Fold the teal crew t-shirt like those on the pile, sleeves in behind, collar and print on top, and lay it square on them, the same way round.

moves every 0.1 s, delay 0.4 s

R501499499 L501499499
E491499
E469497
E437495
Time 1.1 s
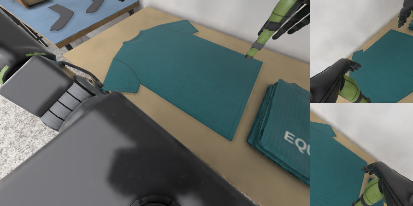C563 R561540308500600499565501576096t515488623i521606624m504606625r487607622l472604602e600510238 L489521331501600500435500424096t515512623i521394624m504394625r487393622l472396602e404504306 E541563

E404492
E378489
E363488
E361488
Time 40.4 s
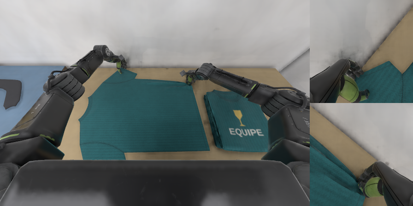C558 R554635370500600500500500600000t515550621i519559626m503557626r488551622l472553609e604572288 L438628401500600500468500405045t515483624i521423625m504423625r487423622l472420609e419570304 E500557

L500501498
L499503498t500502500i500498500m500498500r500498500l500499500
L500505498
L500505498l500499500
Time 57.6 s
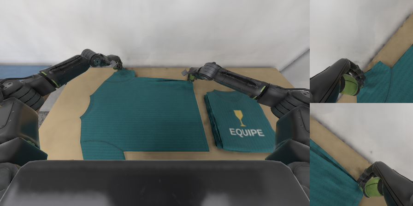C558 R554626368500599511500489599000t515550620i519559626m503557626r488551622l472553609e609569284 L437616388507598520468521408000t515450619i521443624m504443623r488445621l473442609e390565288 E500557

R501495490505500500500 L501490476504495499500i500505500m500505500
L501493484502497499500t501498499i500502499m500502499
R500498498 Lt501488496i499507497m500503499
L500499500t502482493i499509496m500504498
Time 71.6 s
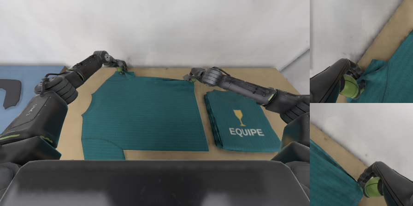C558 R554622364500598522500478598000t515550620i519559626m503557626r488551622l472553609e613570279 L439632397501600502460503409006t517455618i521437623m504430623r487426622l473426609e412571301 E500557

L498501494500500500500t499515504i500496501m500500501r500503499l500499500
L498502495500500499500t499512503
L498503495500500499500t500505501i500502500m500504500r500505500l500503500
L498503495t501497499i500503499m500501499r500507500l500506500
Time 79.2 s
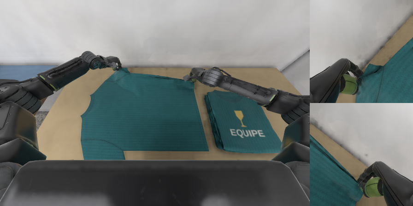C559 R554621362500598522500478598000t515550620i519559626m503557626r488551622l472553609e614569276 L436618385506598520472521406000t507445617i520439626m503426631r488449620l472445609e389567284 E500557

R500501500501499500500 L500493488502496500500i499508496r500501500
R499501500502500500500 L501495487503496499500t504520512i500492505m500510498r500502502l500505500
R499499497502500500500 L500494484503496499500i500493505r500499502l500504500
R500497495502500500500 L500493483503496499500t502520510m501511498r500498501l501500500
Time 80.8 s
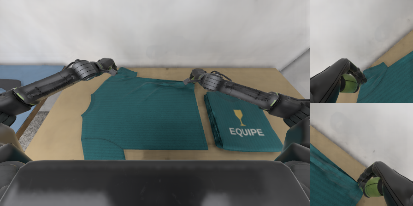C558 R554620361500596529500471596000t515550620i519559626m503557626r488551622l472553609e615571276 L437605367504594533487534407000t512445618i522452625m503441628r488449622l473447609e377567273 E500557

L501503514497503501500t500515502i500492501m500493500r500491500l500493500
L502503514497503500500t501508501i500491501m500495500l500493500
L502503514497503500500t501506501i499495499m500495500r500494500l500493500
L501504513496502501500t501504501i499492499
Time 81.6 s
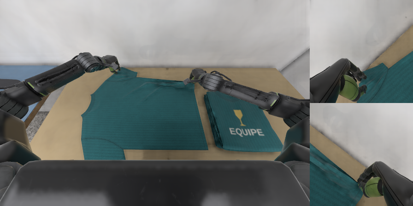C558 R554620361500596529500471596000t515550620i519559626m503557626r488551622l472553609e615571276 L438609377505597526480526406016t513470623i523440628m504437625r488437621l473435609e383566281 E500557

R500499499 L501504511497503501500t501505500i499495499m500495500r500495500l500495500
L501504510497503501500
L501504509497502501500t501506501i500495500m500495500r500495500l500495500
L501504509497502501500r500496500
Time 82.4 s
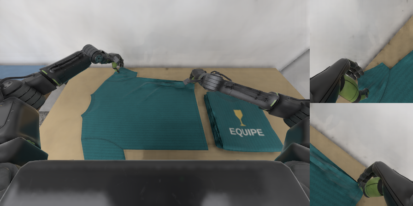C558 R554620361500596529500471596000t515550620i519559626m503557626r488551622l472553609e615571276 L439613388504599514471515405039t515480624i521426625m504426625r488426621l473423609e392566291 E500557

L501504506498502501500t500505500i500495500m500495500r500495500l500497500
L501504506l500498500
L501505506498501501500t500505500i500495500m500495500r500495500l500495500
L500506505498501501500
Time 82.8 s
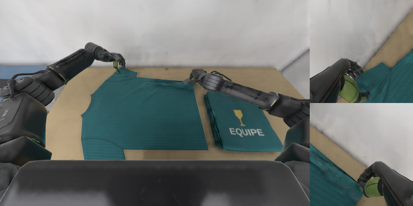C558 R554620361500596529500471596000t515550620i519559626m503557626r488551622l472553609e615571276 L439616392503600509467509406050t515486624i521421625m504421625r488420621l473418609e398566295 E500557

L500505505499502501500t500505500i500495500m500495500r500495500l500496499
L500505505499502501500t500504500l500497499
L501505504498501500500t500506500i500495500m500495500r500495500l499495498
L501505504498501500500t500504500l499495498
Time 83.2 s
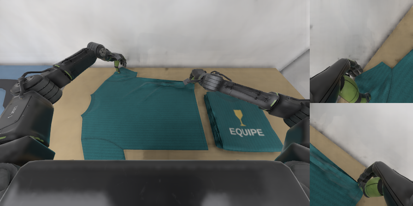C558 R554620361500596529500471596000t515550620i519559626m503557626r488551622l472553609e615571276 L440619395502600506464506407061t515491624i521415625m504415625r488414622l473413609e403567298 E500557

L500506503499501501500t500505500i500495500m500495500r500495500l499495498
L500506502499502501500
L501506500499502501500t500503500i500497500m500496500r500497500l500495498
L500507499499501501500
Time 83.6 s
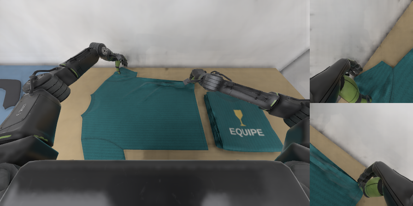C558 R554620361500596529500471596000t515550620i519559626m503557626r488551622l472553609e615571276 L440621397501600503462503408072t515497624i521410625m504410625r488409622l473409608e408567301 E500557

L500508498i500499500l500498499
L499509498
L499507499
hold
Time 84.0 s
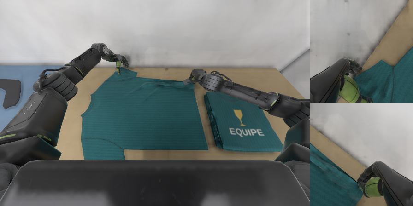C558 R554620361500596529500471596000t515550620i519559626m503557626r488551622l472553609e615571276 L440624399501600501460501408082t515502624i521405625m504405625r487404622l472405607e413568303 E500557

hold
hold
L503499500
L507500501
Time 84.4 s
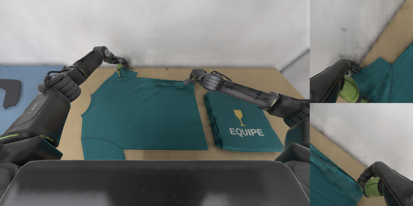C558 R554620361500596529500471596000t515550620i519559626m503557626r488551622l472553609e615571276 L440629399500600500459500409084t515503624i521404625m504403625r487404622l472403606e415570303 E500557

L507502501
L504503500
L502504499
L499504498
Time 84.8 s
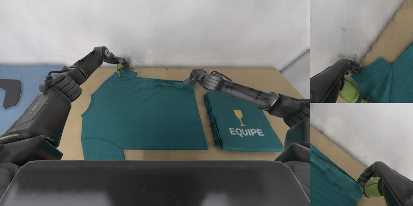C558 R554620361500596529500471596000t515550620i519559626m503557626r488551622l472553609e615571276 L440629399500600500459500409084t515503624i521404625m504403625r487404622l472403606e416570303 E500557

L499504498
L500502498r500504500l500502501
L500500497t500492501i500504501m500502500r500505500l500505502
L499500496t501483501i500509501m501504500
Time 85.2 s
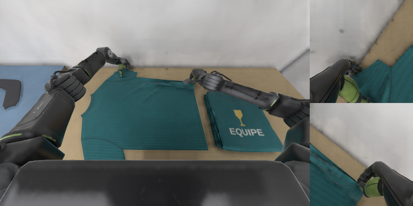C558 R554620361500596529500471596000t515550620i519559626m503557626r488551622l472553609e615571276 L443631400500600500459500409084t515503624i521404625m504403625r487404622l472403606e419571304 E500557

Lt502471500i500515501m501508500
L499501497t502462495i499519499m500511499r500502500l500502501
L499502497t502469494i499516498m500511499r500505500l500504501
L498502497t501482495i500511498m500510499r500509500l500506501
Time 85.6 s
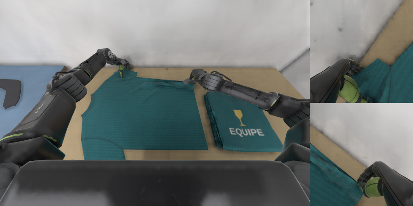C558 R554620361500596529500471596000t515550620i519559626m503557626r488551622l472553609e615571276 L443632400500600500459500409082t514502625i521405626m503403625r487407622l472405607e419571304 E500557

L498501496t500502500i500501500m500504500r500506500l500503501
L498500495t499517503i501496500r500505500l500504500
L498500495t499530504i501487501m500494501r500497500l500498500
L498500496t499519503i501494501m500500501r500503500l500504500
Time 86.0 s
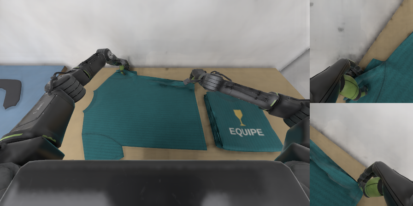C558 R554620361500596529500471596000t515550620i519559626m503557626r488551622l472553609e615571276 L442632399500600500459500409030t516466622i520425625m504415625r488410622l473409609e418572304 E500557

L498500496t499519501i500493500m500497500r500498500l500499500
L498501496i500499500m500501500r500501500l499500499
Lt500510500l500500499e499497500
L498501496t500502500m500499500r500504500l500504500
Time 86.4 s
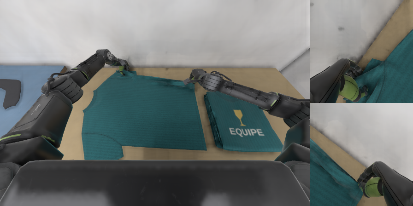C558 R554620361500596529500471596000t515550620i519559626m503557626r488551622l472553609e615571276 L442632398500600501459501409040t516476623i521422625m504418625r488416622l473414610e416572303 E500557

Lt501489500i500504500m500502500r500506500l500505500
L498501496t501475497i500511499m500505499
L498501496499500500500t503462491i499518497m500509498
L498501496t503462488i499521496m500513498r500505500l500505500
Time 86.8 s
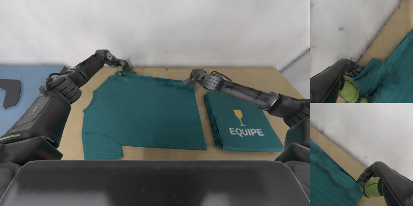C558 R554621361500596529500471596000t515550620i519559626m503557626r488551622l472553609e615571276 L442632397500600500459500409060t515492624i521416626m504417625r487416622l472414609e414571303 E500557

L499499496t502479493m500512499r500509500l500509500
L499499496t500496500i500506499r500510500l500509500
L499499496t499506503i500501500m500502500r500505500l500504500
L499499496t498517506i501496501m500498501r500501500l500499500
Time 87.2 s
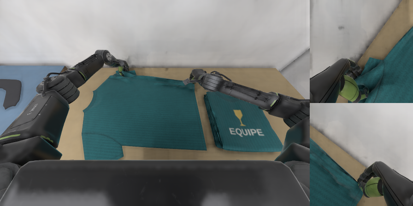C558 R554621361500596529500471596000t515550620i519559626m503557626r488551622l472553609e615571276 L441632396500600500459500409030t516470622i521427625m504422624r487421622l472419609e413571302 E500557

L499499496t498523506i501492502m500495502r500499499l500496500
L499499496t499517505i501494502m500498502r500501499l500499500
L498500496t500510502i500496501
Lt500502501r501506500l500504500
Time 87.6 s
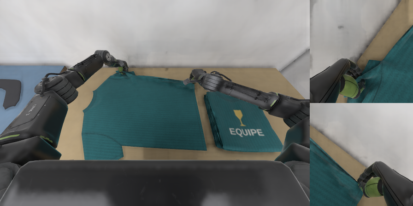C558 R554621361500596529500471596000t515550620i519559626m503557626r488551622l472553609e615571276 L441632395500600500459500409006t517455618i520436624m504432624r487428622l472428609e412571301 E500557

L498501497t500495499i500503499m500502499r500508500l500506500
L498501496t501489498i500506499m500503499
L498501496t502482495i500510498m500505498
L499500496t503475491i499513497m500507498r501505499
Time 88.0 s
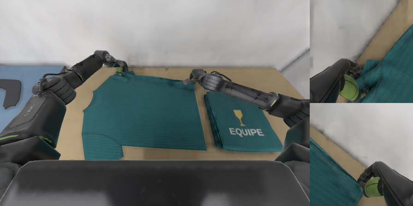C558 R554621361500596529500471596000t515550620i519559626m503557626r488551622l472553609e615571276 L440632395500600500459500409032t515475624i521429625m504428626r487427621l473426609e410571301 E500557

L499500496499500500500t503475489i499514495m500508497r501506498l500502500
L498500496t502482492i499512496m500508498l500503500
L499500496l500503500
L499500495t502482491i500514495m501507498l500503500
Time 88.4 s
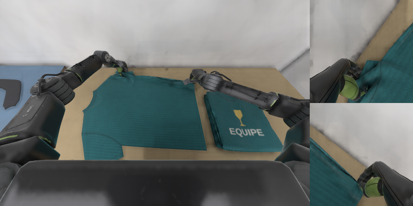C558 R554621361500596529500471596000t515550620i519559626m503557626r488551622l472553609e615571276 L440632394500600500459500409017t516465622i521434624m504431625r487431622l473432609e409571300 E500557

L499499495i500515495m501507498l500503500
L499499495t503480490i500517495m501508498
L499500495499499500500t503478488i500518494m500509497l500502500
L499500495t503477487i500519493m500510496l500502500
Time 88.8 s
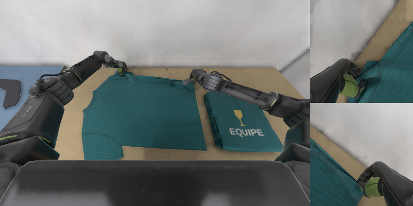C558 R554621361500596529500471596000t515550620i519559626m503557626r488551622l472553609e615571276 L440632393500600499459499409003t517454619i520438624m504436624r487432621l472434609e409571300 E500557

L499500495i499520493l500502500
L498500495t503476487m500511497
L499500495499500501500m500511496l500501500
L499500495t503475486i499520492m501512496l500502500
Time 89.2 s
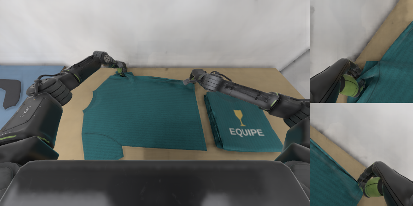C558 R554621361500596529500471596000t515550620i519559626m503557626r488551622l472553609e615571275 L439632392500600499459499409002t517454620i521438624m504436624r487432621l472437609e407571299 E500557

Lt503474485i499521491
hold
L500499496i498521492
hold
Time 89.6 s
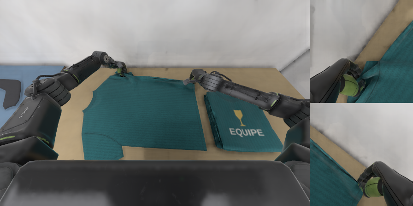C558 R554621361500596529500471596000t515550620i519559626m503557626r488551622l472553609e615571275 L439632391499600499459498409002t517454620i521438625m504436625r487431621l472439609e406571299 E500557

L500499496
L500498496i499522491m500513495l500501500
hold
hold
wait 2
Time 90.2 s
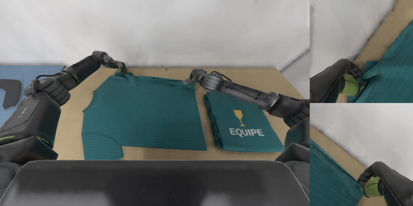C558 R554621360500596529500471596000t515550620i519559626m503557626r488551622l472553609e615571275 L439632391499600499459498409002t517454621i521438625m505436625r487431621l473441609e406571298 E500557

L501498497
L501496497
L501494496
L501494496500500499500
L502494497
L502493497
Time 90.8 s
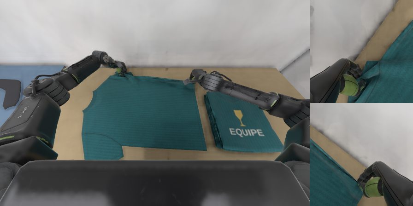C558 R554621360500596529500471596000t515550620i519559626m503557626r488551622l472553609e615571275 L439631391499600498459498409002t518454621i523439625m504436626r487431621l473442609e406571298 E500557

L502492496500499500500
L502491496
L502491496
L502490495501500499500
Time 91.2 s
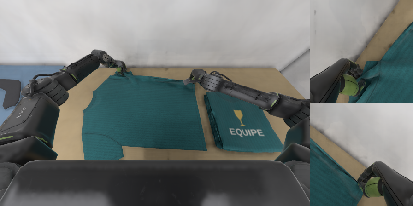C558 R554621360500596529500471596000t515550620i519559626m503557626r488551622l472553609e615571275 L439630391499600499459498409002t518454621i523439625m504436626r487431621l473442609e405570298 E500557

L503489495
L503488495
L504487494
L504487494
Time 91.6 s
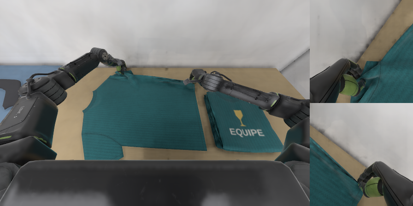C558 R554621360500596529500471596000t515550620i519559626m503557626r488551622l472553609e615571275 L439627391499600499460499409002t517454621i524439625m504435626r487432621l473442609e404569298 E500557

L504490495t504474485m501517493
hold
hold
Ll500501500
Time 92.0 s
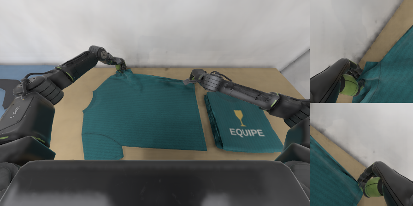C558 R554621360500596529500471596000t515550620i519559626m503557626r488551622l472553609e615571275 L440624390500600500459500409003t516454620i524439625m504433627r487433621l473442609e402568296 E500557

hold
L504494495501500499500
R500497497 L504489491502499499500m500519492
R500496496501500500500 L504485488503497499500
R500495496 L504483486503497498500r500504499
R501496495501500500500 L505483484503497498500
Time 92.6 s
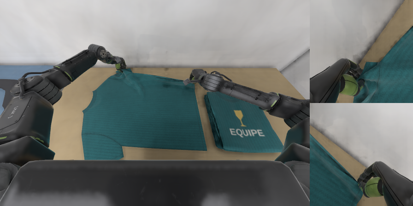C558 R554621360500596529500471596000t515550620i519559626m503557626r488551622l472553609e615571275 L440622389500600500460500408002t515453620i524439625m505431628r487433621l473442609e402567296 E500557

R501496495 L506483483503497498500t508477486e487493492
R502496494501500500500 L506483483503497498500r500502500
R502496494 L506483482504497498500t511481488i496518492
R502496494501500500500 L506483481504497498500t512482489m501526490r500502500
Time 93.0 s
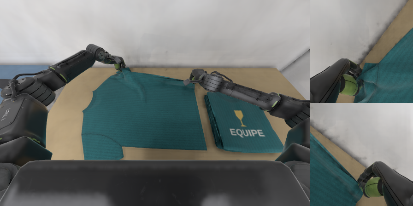C558 R554620359500596529500471596000t515550620i519559626m503557626r488551622l472553609e616571274 L440619387501600504463504407001t511450619i524440625m504428629r487435621l473443609e397566293 E500557

R502497494502500500500 L506483481504497498500
R502497493 L507483479505497498500t513484490r500502500
R502496492 L507482477505496498500i499519492l500501500
R502496492501500500500 L506482477505496498500m500527490r500502500
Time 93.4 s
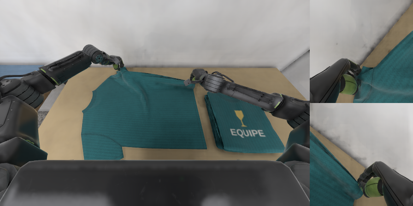C559 R554618358500595530500470595000t515550620i519559626m503557626r488551622l472553609e617570272 L440616382502600508468508406000t506445616i523443624m504425629r487438620l473443609e391564288 E500557

R502497492 L505483478505497499500t514486492
R503498492502501500500 L504484478505497499500i500521491r500502500
R503498492 L504485477506496499500m500528490
R503498492501500500500 L503486477506496499500i499523490r500502500l500501500
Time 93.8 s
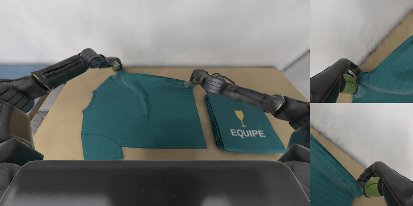C559 R553618356500595531499469595000t515550620i519559626m503557626r488551622l472553609e618570271 L440614376503599513474514404000t504442615i520442625m504424629r487441620l473443609e386564283 E500557

R502498492501500500500 L501491480505495499500t507494496i498512494
R499500495501500500500 L500500487504496499500t506493496i499508496m502513494r501502500l500501500e495500493
R498502497501500500500 L499503490504496500500t503521512i501493505m502507499r500502502l500505500e495502492
R499502495502500500500 L499503488504496500500l500503500e495504491
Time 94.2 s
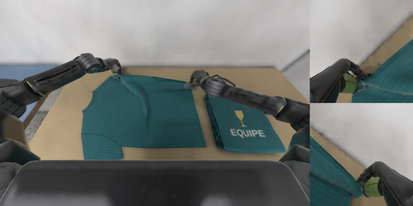C558 R553617354500594533500467594000t515550620i519559626m503557626r488551622l472553609e618570270 L441611370504598519479520404000t511435612i522450622m504436627r487443620l473444609e382565278 E500557

R499501491502500500500 L499502485504497499500i500496503m501507499r499503501
R499500489502500500500 L499502483504497499500i499499501m501507498r500504500
R500501490502500500500 L499502485504496500500t503515507m501506497
R500501494 L500502492502498500500t502515506i500499500m501507496
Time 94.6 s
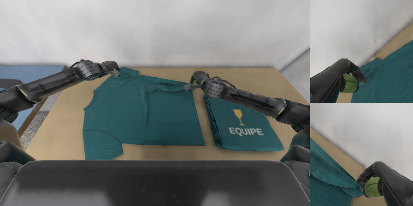C558 R553617353500594535500465594000t515550620i519559626m503557626r488551622l472553609e618571271 L440610365504596527486527405000t513437613i521452622m503440626r488445621l472446609e378566276 E500557

L500500498t502514506i501499501
Lm501507497
Lt501514505
hold
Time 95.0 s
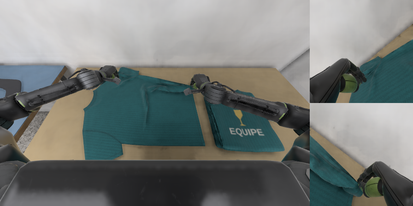C558 R553618350500593538500462593000t515550620i519559626m503557626r488551622l472553609e619572269 L440611359503594533491533406000t513442617i521450625m503440628r487449622l473448609e376568271 E500557

Lt500513505i501498501 B503500500
Lt500512505 B510500500
Lt500512504 B517500500
Lt499511504 B517500500
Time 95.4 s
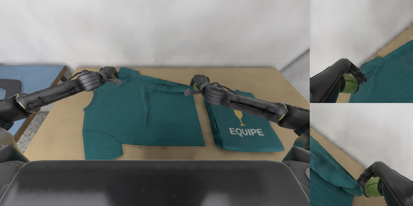C558 R553618349500593538500462593000t515550620i519559626m503557626r488551622l472553609e619572269 L440611358503594533492533406000t513443617i522450625m503442628r488449622l473448609e376568270 E500557

Li501497501 B510500500
Lt499510504
hold
Li501497500
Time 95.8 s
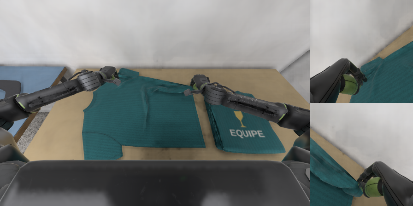C558 R553618350500592538500462592000t515550620i519559626m503557626r488551622l472553609e619572270 L440611359503594534492534406000t513446617i523450625m503443627r488449622l473448609e376568272 E500557

Li501498500
Li500499500
Lt500494497i499504499m500503498
Lt499507501i499501500m500503500
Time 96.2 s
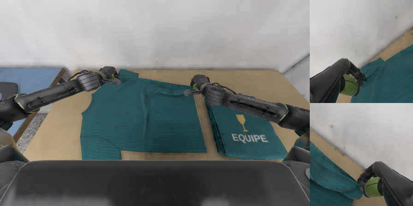C558 R553618349500593538500462593000t515550620i519559626m503557626r488551622l472553609e619572268 L440611358503594533491533406000t512451618i524449626m503444627r488449622l473447609e376568270 E500557

Li499501500
Lt499508502i499500500
R500499499 Lt500505502i499500500
Lt501503502i499500500
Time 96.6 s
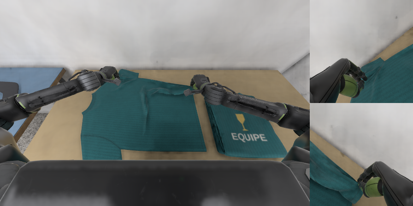C558 R553619349500593538500462593000t515550620i519559626m503557626r488551622l472553609e619572269 L440612359503594533492533406000t512455620i524448626m504447625r488449622l473447609e376568270 E500557

Lt502501502i499500500
R500499500 L500499504499501500500i499492501m500494500r500493500l500494500
R500498500 L501499513498502501500
R500498502499500500500 L501499519496503501500t501502501i500493500m500492500r500492500l500494500
